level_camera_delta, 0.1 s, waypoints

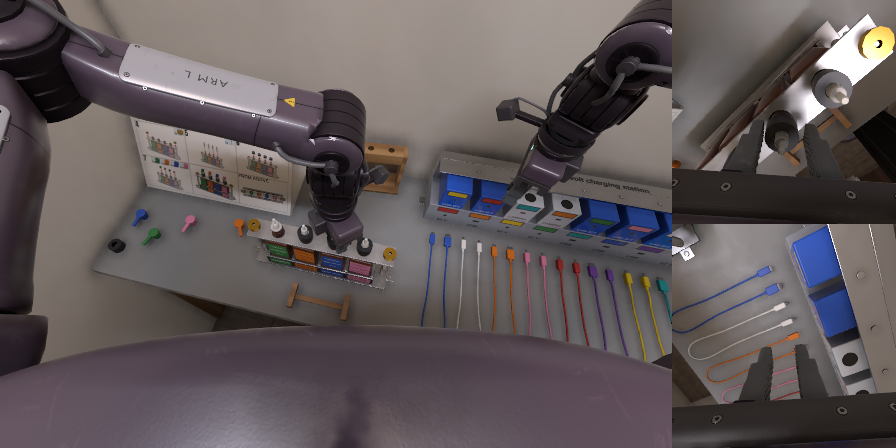R 327 450 313, 0 100 0, 54 0 84, 22. L -1 528 257, 0 100 0, 47 0 -88, 38. Base. Camera 677, 0 88 48, 100 0 0

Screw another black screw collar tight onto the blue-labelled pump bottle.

R500500500500500500500 L500500500500488500500 B501501500
